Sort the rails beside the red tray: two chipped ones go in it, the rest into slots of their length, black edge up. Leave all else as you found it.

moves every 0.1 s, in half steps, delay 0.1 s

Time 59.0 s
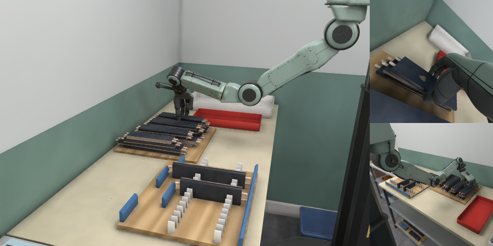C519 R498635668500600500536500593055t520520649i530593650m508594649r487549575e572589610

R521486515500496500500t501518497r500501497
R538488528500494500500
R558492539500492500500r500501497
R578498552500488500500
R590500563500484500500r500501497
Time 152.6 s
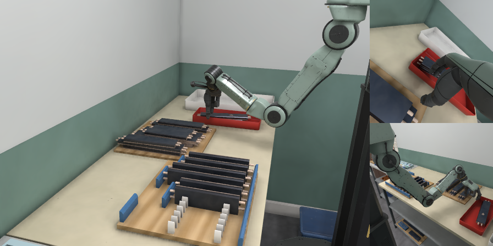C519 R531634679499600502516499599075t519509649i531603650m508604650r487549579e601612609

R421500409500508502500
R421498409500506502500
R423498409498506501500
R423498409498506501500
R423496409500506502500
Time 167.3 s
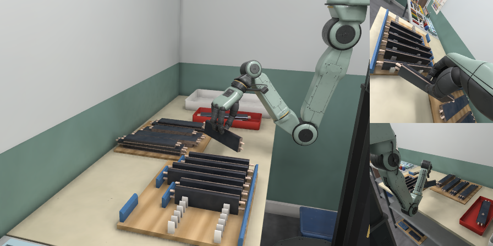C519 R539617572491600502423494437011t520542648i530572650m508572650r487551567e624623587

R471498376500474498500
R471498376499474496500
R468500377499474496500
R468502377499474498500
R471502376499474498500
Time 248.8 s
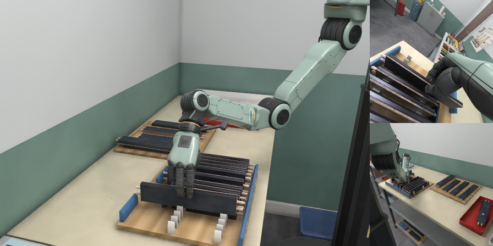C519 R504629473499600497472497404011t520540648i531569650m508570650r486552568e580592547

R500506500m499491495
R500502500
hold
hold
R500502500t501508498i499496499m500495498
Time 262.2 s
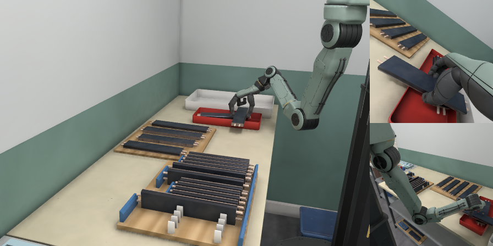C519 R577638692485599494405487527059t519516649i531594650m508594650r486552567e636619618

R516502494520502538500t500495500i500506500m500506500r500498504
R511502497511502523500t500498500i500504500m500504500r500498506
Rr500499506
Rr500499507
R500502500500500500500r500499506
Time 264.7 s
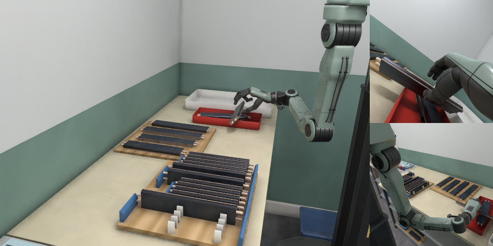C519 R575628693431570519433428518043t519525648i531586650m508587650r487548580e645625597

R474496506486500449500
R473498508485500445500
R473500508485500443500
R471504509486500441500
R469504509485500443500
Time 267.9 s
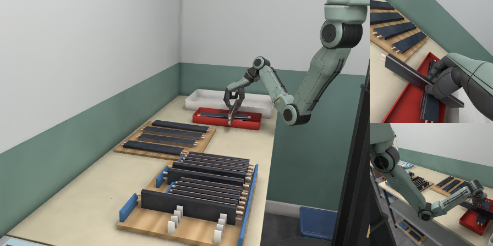C519 R567629695500600500403500526011t520541648i530570649m508570649r487548577e628616625

R500492498t502522492i498488496m499488495r500500497
R500486498r500500497
R497484489t502521492i498489496m500489495r500501497
R494486476500498500500t502520493r500501497
R487488454500496500500i498490497m499490496r500501497
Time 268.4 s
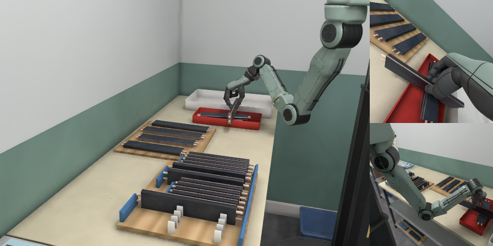C519 R567627693500600500403500526010t520541648i531570650m509570650r487549572e628616625

R480488431500494500500t502519494r500501497
R475490409500492500500i498491497m499491496r500501497
R470494394500490500500t502518494r500501498
R468494387500488500500t501517494r500502499
R467494383498488500500i499492497m499492496
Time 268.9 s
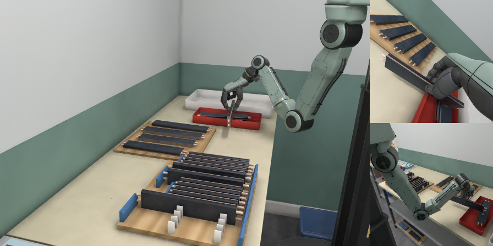C519 R560625670500600501402500519011t520540648i530570650m508570650r487551568e628620614

R467494383498486500500t501516495
R466492385498486501500
R468490385498486501500t501517494
R469490383498484500500
R467490383498484500500
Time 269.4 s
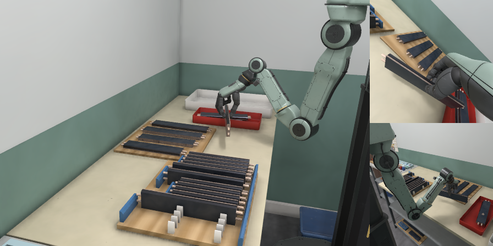C519 R551623638500600501400500506011t520540648i531570650m508570650r487552568e630623600

R464492384498484501500
R466490385498482501500t502519494i498491497m500491496
R466490385498480501500
R466490385498480500500
R467490383498480500500
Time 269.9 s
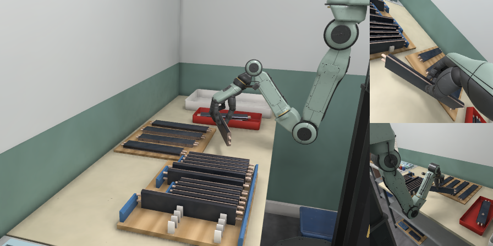C519 R543620609500600501400500491011t520541648i530570650m508570650r487552568e629624592

R467492383498480501500
R465492382498480501500
R464494384498478501500
R464498384498476501500t501517494i499491497
R464500384498476501500
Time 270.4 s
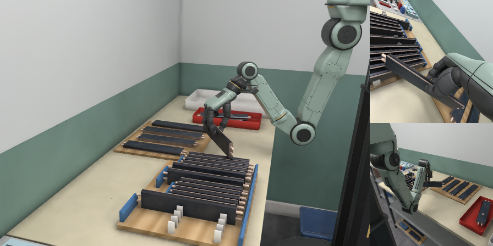C519 R533619573500600501405500470011t520541648i530570650m509570650r487552568e621622586

R465498382498476500500
R465498382498476500500
R465498382498474501500
R464498384498474501500
R464496384498474501500
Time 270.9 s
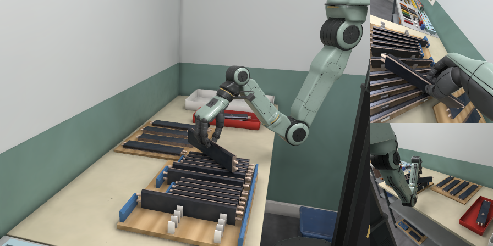C519 R523619541501600501415501448011t520540648i530570650m509570650r487552568e610619577

R465496382498472501500
R465494382498470501500
R466494385498470501500
R464492384498472501500
R465492382498470501500
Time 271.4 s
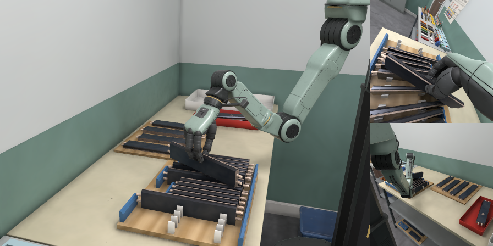C519 R515618512501600501430501429011t520540648i530570650m509570650r487552568e597610564

R464494384498468501500
R465496389498470501500
R466496393498470501500
R472498405497472503500
R473502415497476503500
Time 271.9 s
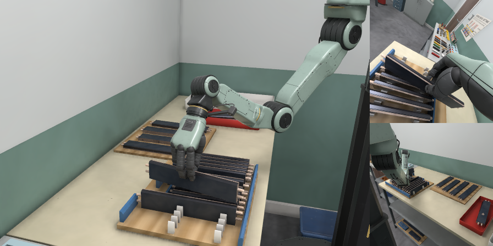C519 R506618480501600501453501412011t520540648i530570650m509570650r487552568e583595548

R477510424498478501500
R480518439498482501500
R484522457498488501500
R491518477498494501500
R496510493
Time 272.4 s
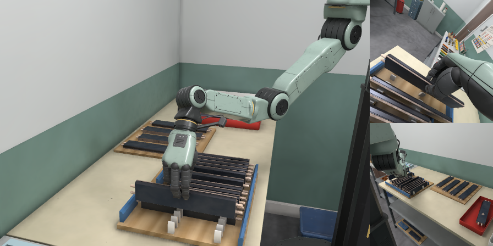C519 R501623460501600501471501404011t520540648i530570650m509570650r487552568e575580538

hold
hold
hold
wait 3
R500496502
hold
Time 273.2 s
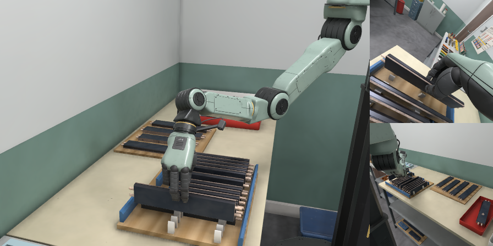C519 R500624460500600500471500404011t520540648i530570650m509570650r487552568e575580538

hold
R498502501496498499500
R498510501492496498500
R498522501495498497500
R500530502
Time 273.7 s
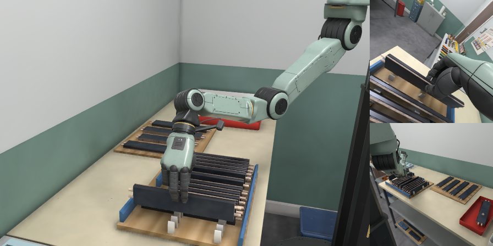C519 R500625460500600497473497404011t520540648i530570650m509570650r487552568e574580539

R500534500
R502534500
R502526500
R500518500
R500510500
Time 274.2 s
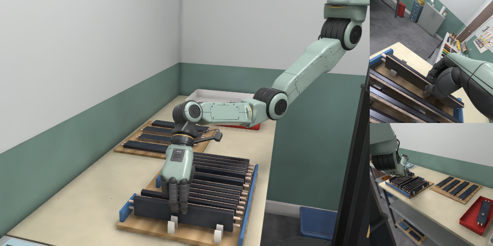C519 R500634460502600497473497404011t520540648i530570650m509570650r487552568e574580539

R502504500
hold
hold
R500498500
hold
R500500500t501513496i499494498m499493497
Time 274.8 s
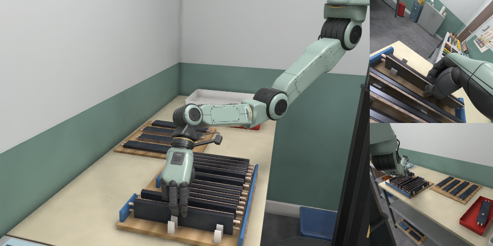C519 R500635460502600497473497404011t520540648i530570650m509570650r487552568e575581539

Rt500505499i500498499m500498499
R500500500t500499500i500501500m500501500
hold
Ri500501500m500501500
R501490502t500499500i500501500
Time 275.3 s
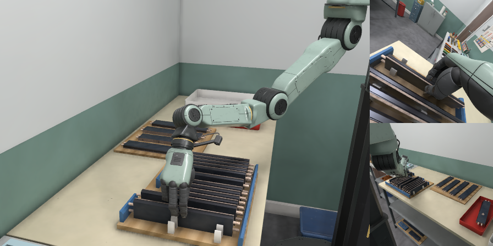C519 R500636460501600496473497404014t520538648i531572650m509572650r487552568e574580539

R501480502t500497500i500503500m500503500
R500472502t500493500i500507500m500509500r500498503
R499472504500502500500t500490500i500510500m500511500r500497507
R500474518500508500500t500489500i500512500m500511500r500497508
R501482539500516500500t500489500i500511500m500510500r500498507
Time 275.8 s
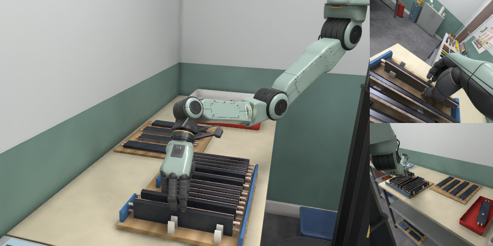C519 R500629461501600496472497404032t519530648i531581650m509582650r487550573e575581539

R499488562500526500500t500489500i500511500m499510500r500499505
R500494578500534500500t500488500i500511500m499511500
R498500594500540500500t500488500i500511500m500511500r500500502
R497504606502546499500t500490500i500510500m500510500
R496504616502550499500t500495500
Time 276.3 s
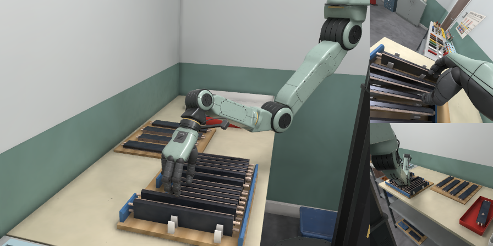C519 R499627482499600496444496417067t519513648i531599650m508599650r487548579e583596550

R497506623502552500500
R498506625502554500500
R498506627502556499500
R498504627502556499500
R496502627502556499500
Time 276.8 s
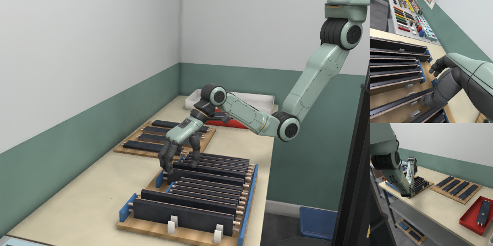C519 R499628512498600496413496451075t519509648i531603650m508603650r487548580e595610564

R496502627502554499500
R496500627502554499500
R496500627504556499500
R496500627504556499500
R496504625502554499500
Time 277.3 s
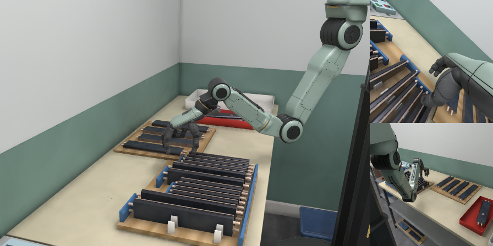C519 R498628551497600498400497508075t519509648i531603650m508603650r487548580e602615573

R496506627502556499500
R495508629502556499500
R496512627504556499500
R496514627504556499500
R496516627502554499500
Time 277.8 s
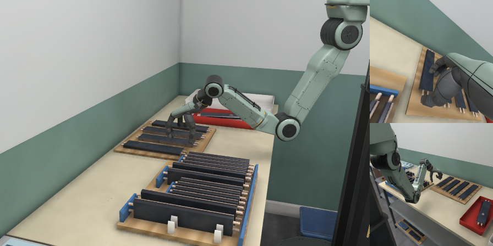C519 R498630586497600500418498557075t519509648i531603650m508603650r487548580e602615579

R496516627502554500500
R496516627502556499500
R495516629502556499500
R494514628502556499500
R496516627502556499500
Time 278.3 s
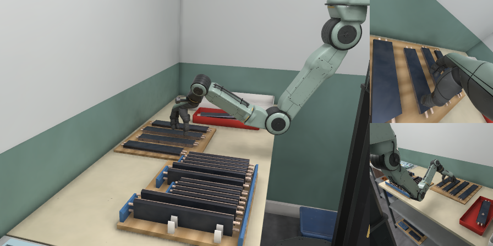C519 R497635621498600501458498591075t519509648i531603650m508603650r487548580e595612588

R496514627502554499500
R496514625502554499500
R495512620502552500500
R496510610502548500500
R497508598502542499500
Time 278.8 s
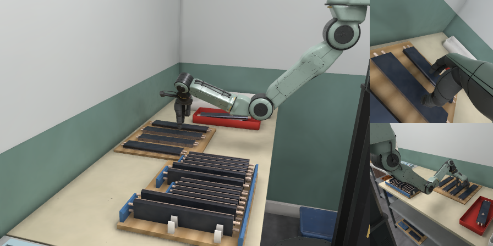C519 R496639654500600502508498600075t519509648i531603650m508603650r487548580e581601600

R498506578502532499500
R499504553502522500500
R501502531502514500500
R499500512
hold
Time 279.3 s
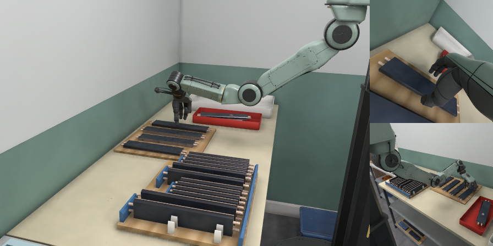C519 R496640670501600502531497595075t519509648i531603650m508603650r487548580e572589610

hold
hold
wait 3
R504508493t500503500i500497500m500497500
R507518489t500505500i500499500m500498500
R506524493t501509500i500497500m500496499r500501498
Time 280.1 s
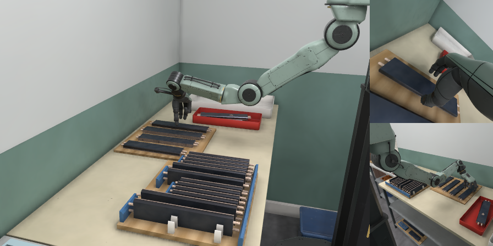C519 R496641670501600503531497595074t519510648i531603650m508603650r487548580e572589610

R500524498t500501500i500499500m500499500r500500501
R500522500t500498500r500500501
R500516500
hold
hold
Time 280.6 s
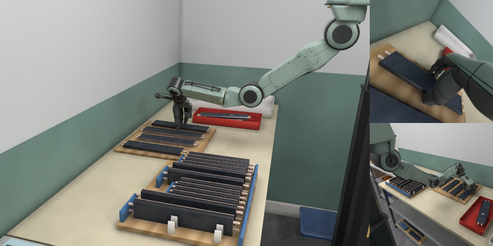C519 R497647669501600503531497595068t519513648i531600650m508600650r487548580e573590609

R500502500
hold
Rt500502500i500498500m500498500
Rt500505500i500495500m500495500
R500502500500500500500m500495500
Rt500505500i500495500m500495500
Rt500505500i500495500m500495500
